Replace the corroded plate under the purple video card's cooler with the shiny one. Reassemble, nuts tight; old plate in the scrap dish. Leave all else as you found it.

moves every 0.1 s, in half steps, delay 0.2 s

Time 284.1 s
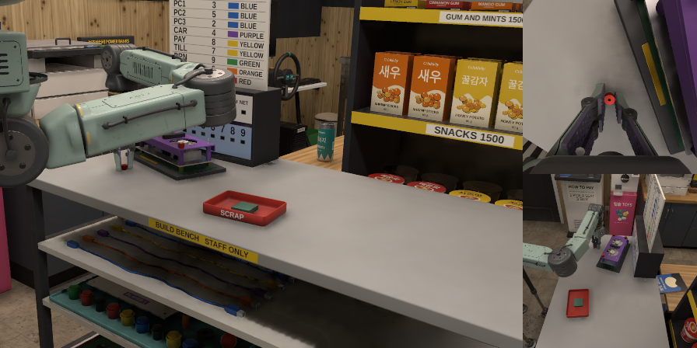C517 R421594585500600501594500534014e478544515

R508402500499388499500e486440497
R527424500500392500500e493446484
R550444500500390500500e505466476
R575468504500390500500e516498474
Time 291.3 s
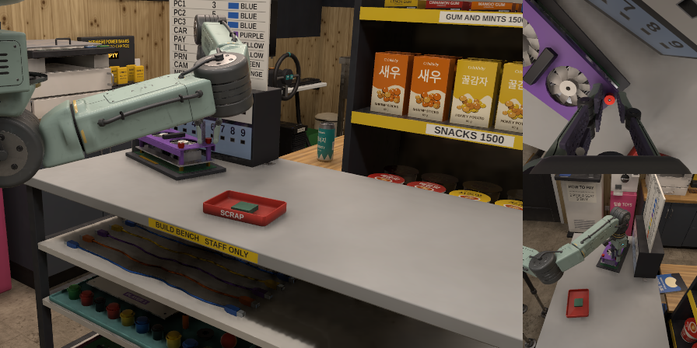C517 R472579586500600500599500514022e485538499

R499500501500378500500e497488500
R499500501501380499500e499490499
R500500500501378499500
R500500500500378500500e501512504
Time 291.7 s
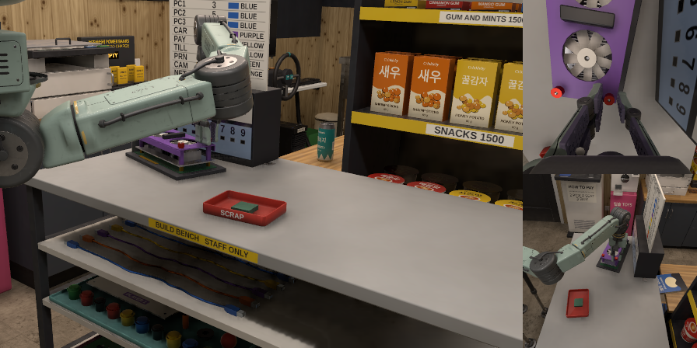C517 R471579586500600500551500586022e485537499

R500500500500378500500e499492499
R499498499500380500500e497484497
R499498499501380499500
R500502500501380499500e503512500
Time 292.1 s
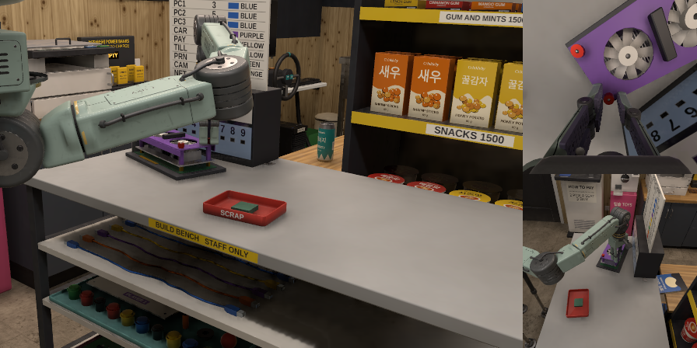C517 R471579586500600500455500589022e485537499

R500502500500384500486
R500498500500428500500
R500500500500472500500
hold
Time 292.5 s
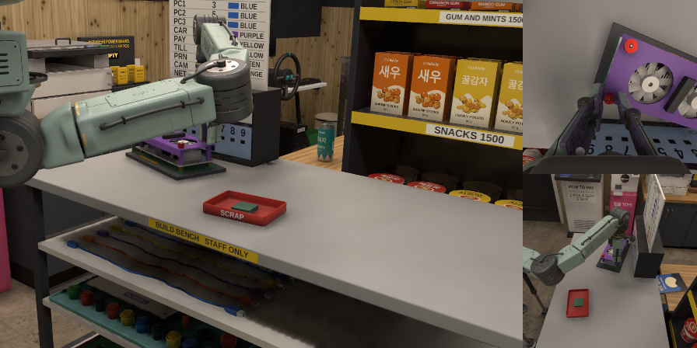C517 R471579586500600500409500542015e485540499

hold
hold
hold
R500500500500550500500e499488496
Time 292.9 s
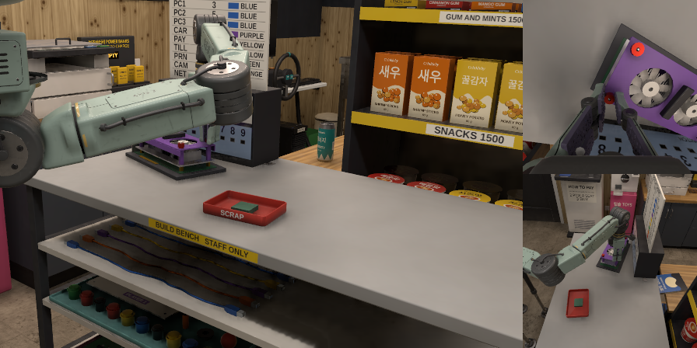C517 R471579586500600500409500542014e486540499

R500500500500600500500
R501502501500620500500e497482497
R501502501500622500500
R500502500500622500500e497482494
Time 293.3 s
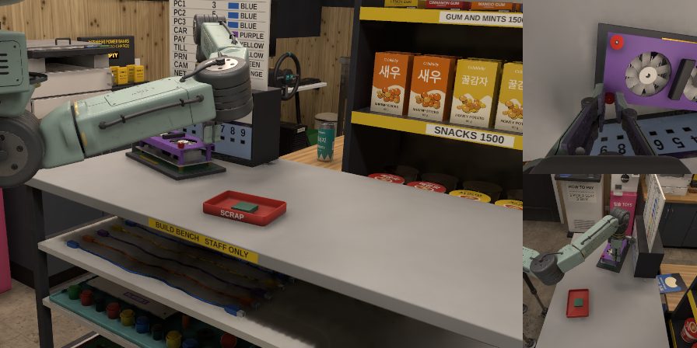C517 R471579586500600500457500590014e485538499

R500500500500620500500
R500500500499622501500e494478497
R500500500499624501500
R500500500500622500500e494476497
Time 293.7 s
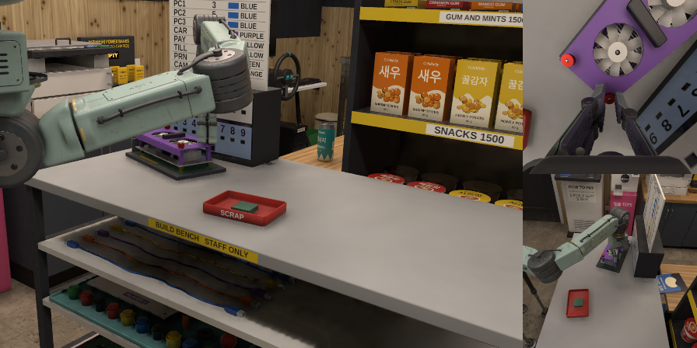C517 R472579586500600500533500595014e484534498

R500500500500620500500
R500500500500624500500e493474496
R500500500500624500500
R500500500500622500500e490472495
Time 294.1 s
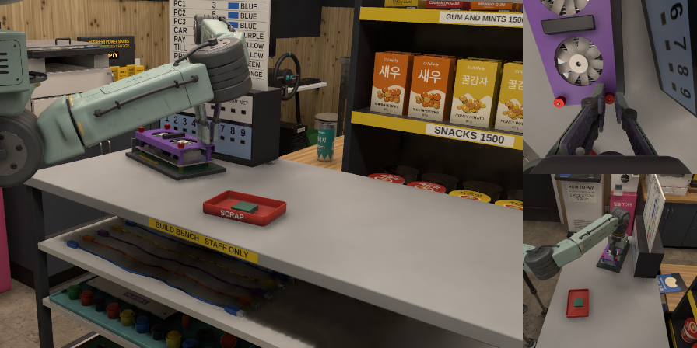C517 R472579586500600500597500523014e483529497

R500500500500624500500e497492500
R500500500500622500500
R500500500500622500500
R499500501500624500500e501506501
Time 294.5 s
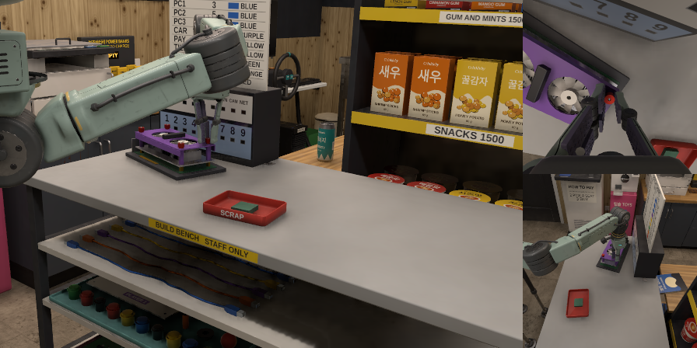C517 R472579586500600500585500447014e482526496

R499500501500624500500
R499500501501620501500
R499500501501624501500e500500500
R499500501500622500500
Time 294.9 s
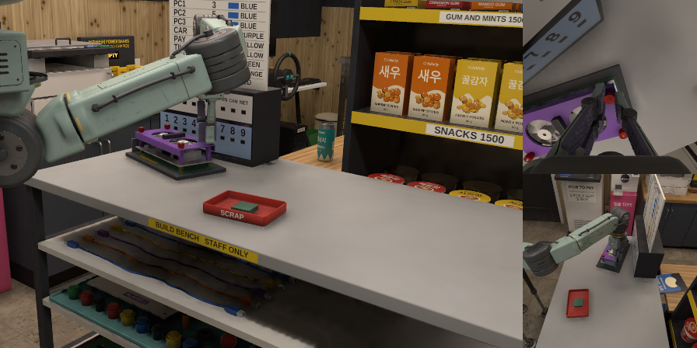C517 R472579586500600500500500400014e482526496

R499500501500622500500e501504499
R499500501500622500500
R499500501500616500510
R499500501500574500508
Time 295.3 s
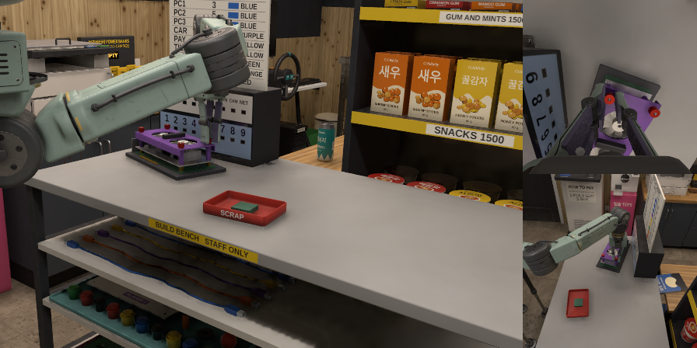C517 R471579586500600500430500429014e482526497

R500500500500528500500
hold
R500500500500492500500
R500500500500450500500
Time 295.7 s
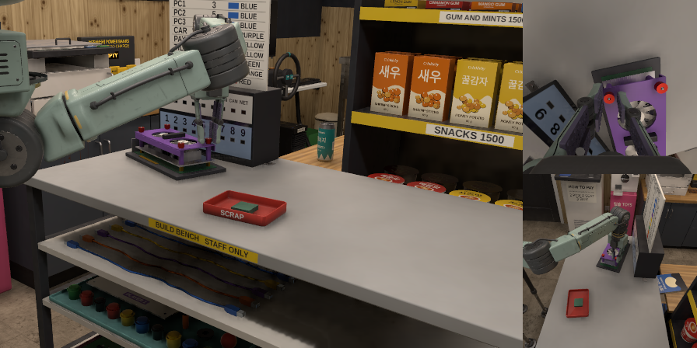C517 R471579586500600500411500455022e482525496

R500502500500404500500e507520502
R501502499500382500500
R500500500500378500500e507522502
R501500499500378500500
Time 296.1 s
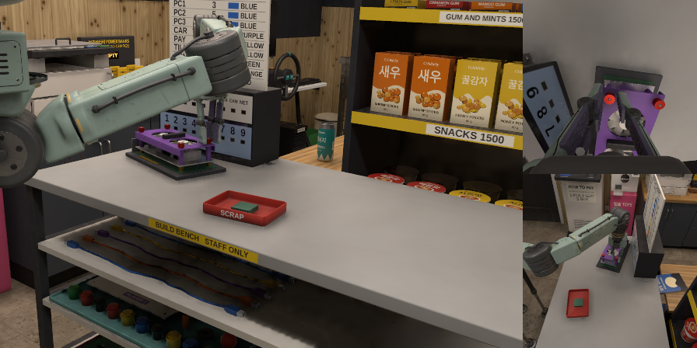C517 R471580586500600500459500409022e483529497

R500500500500378500500e506522503
R501500501500378500500
R501500501500376500500e504518504
R500500500500376500500
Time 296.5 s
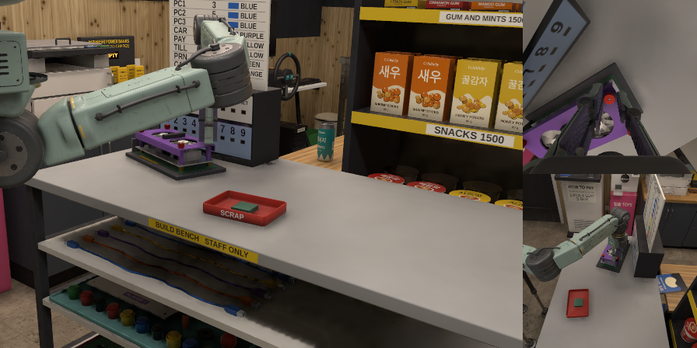C517 R471579586500600500534500406022e484534498

R500502500501380499500e504518502
R501502501501378499500
R501500501500376500500e501514504
R500500500499378499500e500506503
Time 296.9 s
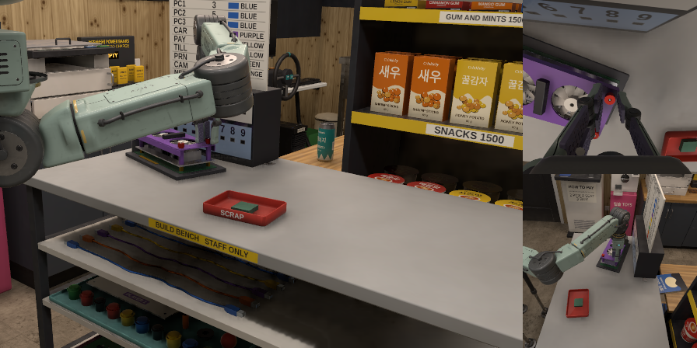C517 R472580586500600500598500481022e485538498

R500500500499380499500e497486497
R499500501500380500500e497488497
R500498500500378500500
R500500500500380500500e501512504
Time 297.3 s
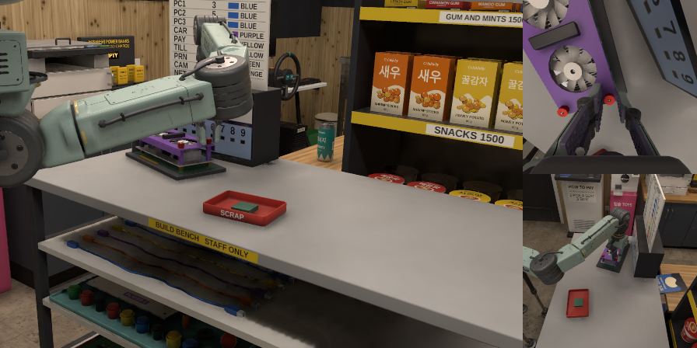C517 R472579586500600500583500556022e485537499

R500500500500378500500e500496497
R499500501500380500500e497484497
R500500500501378499500
R500500500500378500500e501510501
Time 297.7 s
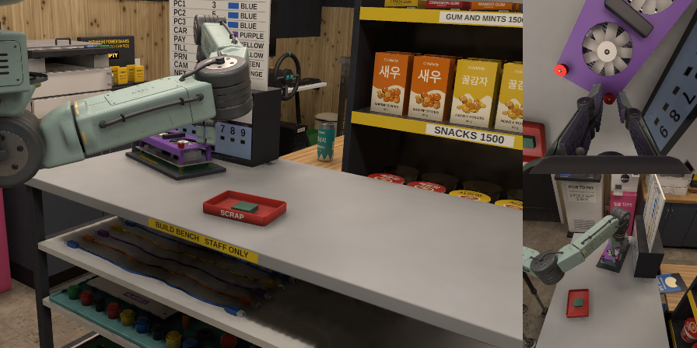C517 R472579586500600500498500600022e485537499

R500502500500378500500e501506499
R497500500500380500500e499488496
R499500499500386500486e500494494
R500498500500428500500
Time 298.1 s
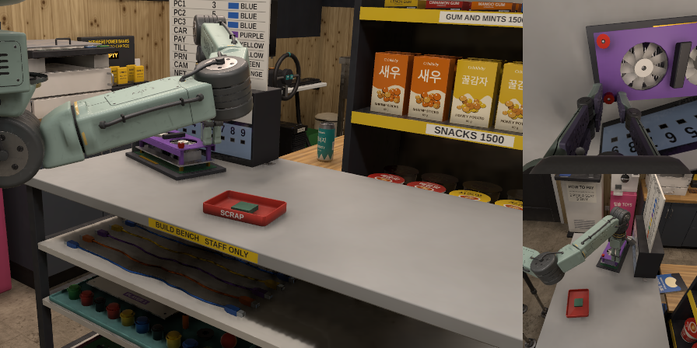C517 R471579586500600500421500561022e485537499

R500500500500470500500
R500500500
hold
hold
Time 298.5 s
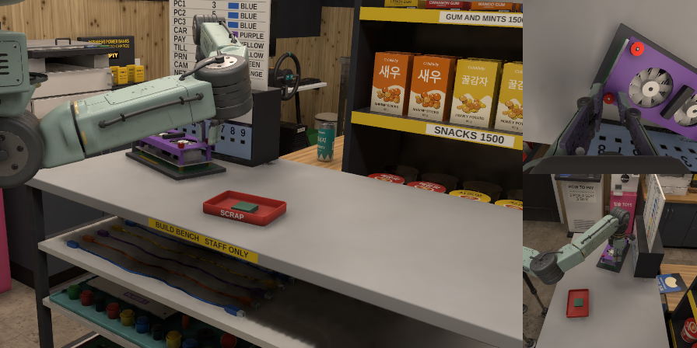C517 R471579586500600500409500541020e485538499

hold
hold
hold
R500500500500550500500e499490499
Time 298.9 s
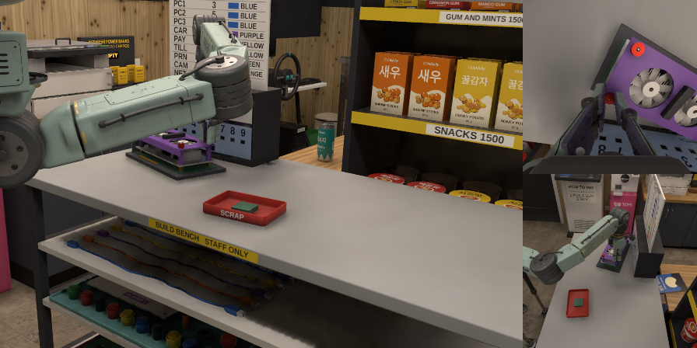C517 R471579586500600500409500542013e485538499

R501500501500600500500
R501500501500618500500e496482496
R501500501500622500500
R500500500500622500500e496478493
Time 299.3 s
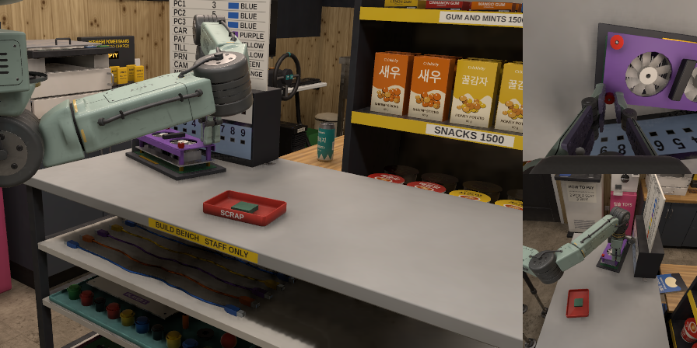C517 R471579586500600500446500584013e485535498

R500500500500622500500
R500500500500624500500e493474496
R500500500500620500500
R500500500500622500500e493474496
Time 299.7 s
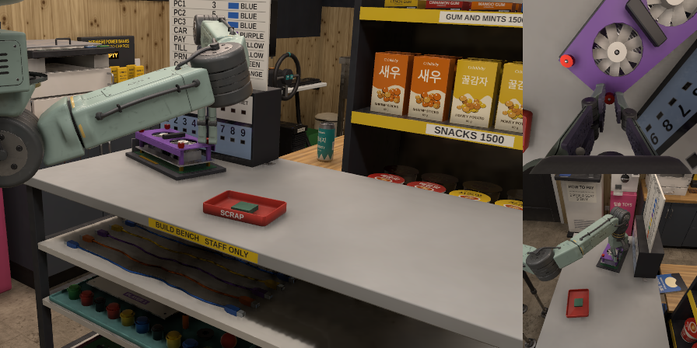C517 R472580586500600500543500590013e484531497

R500500500500624500500
R500500500500622500500
R500500500500622500500e499498499
R500500500500624500500
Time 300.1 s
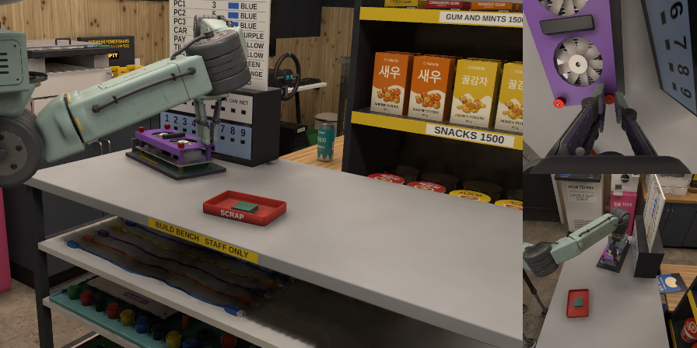C517 R472580586500600500597500522013e483527497

R500500500500622500500
R500500500500622500500e501502499
R500500500501622501500
R499500501501620501500e503506500
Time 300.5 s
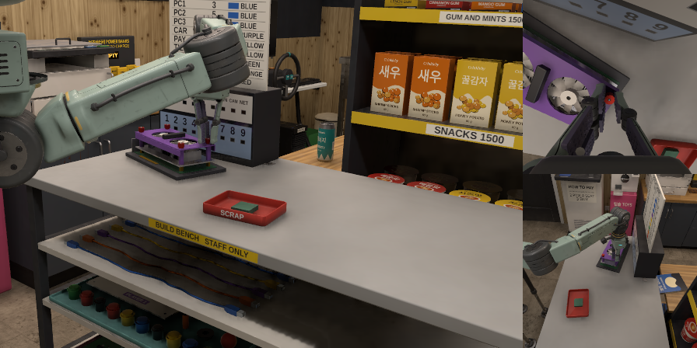C517 R472580586500600500578500437013e482526497

R499500501500620500500
R499500501500622500500e500500500
R499500501500622500500e501504499
R499500501500622500500
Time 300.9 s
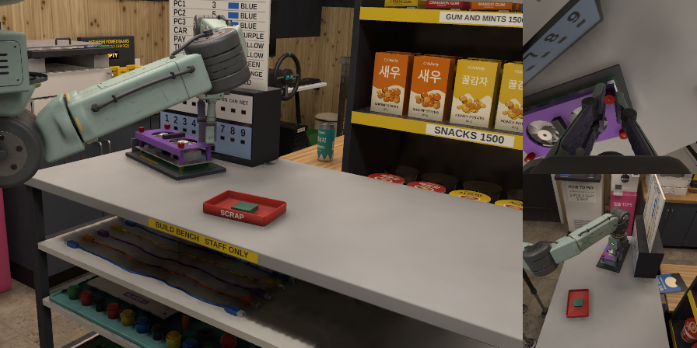C517 R472580586500600500511500401013e482527496

R499500501500622500500
R499500501500622500500e490474495
R499500501500614500510
R499500501500572500509
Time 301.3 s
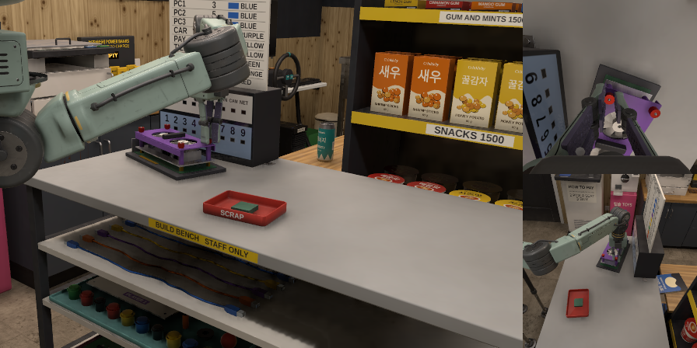C517 R471580586500600500422500437013e482524496

R500500500500528500500
hold
R501500499500492500500
R500500500500450500500e503506500
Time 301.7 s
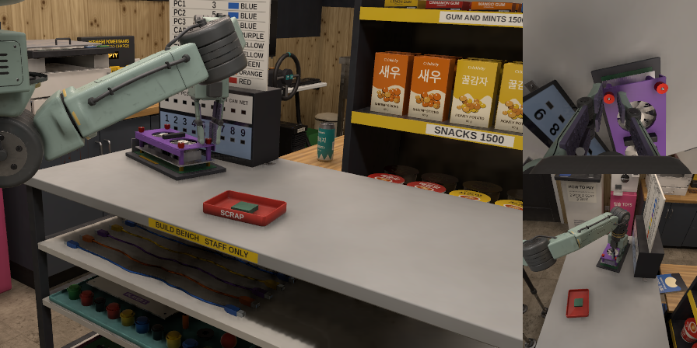C517 R471580586500600500410500455022e481522496

R500500500500406500500
R500500500500384500500e510524502
R503502500500378500500
R503500500500378500500e508524503
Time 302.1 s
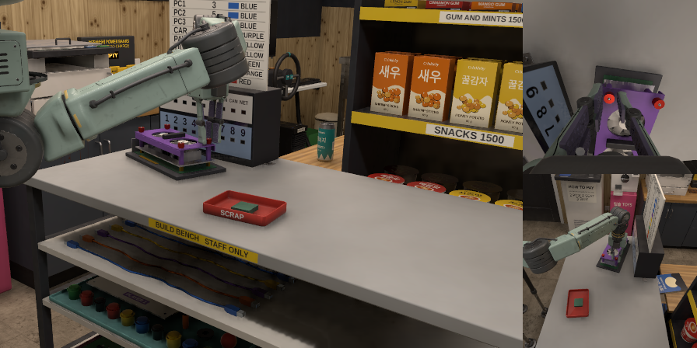C517 R471580586500600500459500409022e482526496

R500500500500378500500
R500500500501378499500e506520503
R500502500500376500500
R503500500500376500500e504520504
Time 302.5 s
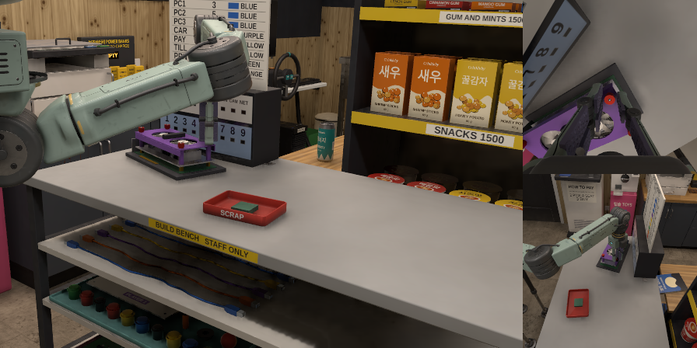C517 R471580586500600500535500406022e484531497

R500500500500378500500
R500500500501380499500e504516504
R499500501500378500500
R500500503500376500500e501514507
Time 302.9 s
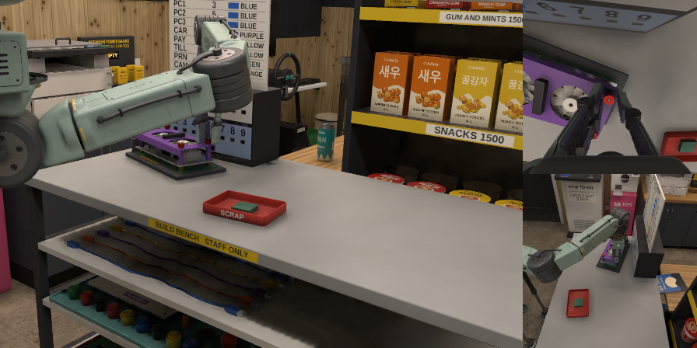C517 R472580586500600500595500469022e485535498

R499502501500376500500
R500500500501378499500e501514507
R500500500501378499500e500498497
R500500500500378500500e497484497
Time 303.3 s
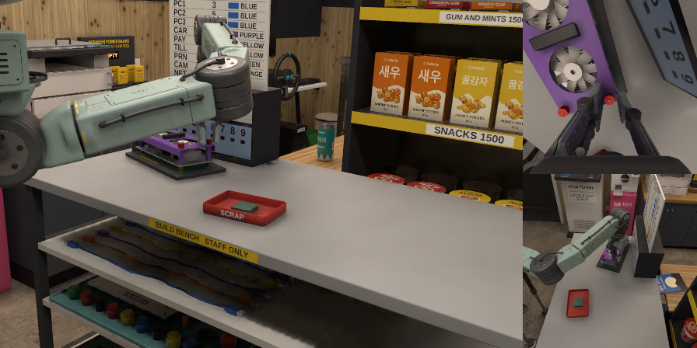C517 R472580586500600500576500565022e485539499

R500500500499378499500
R499500501501380499500e501508501
R499502501500380500500e500504500
R499498499500378500500e497484497
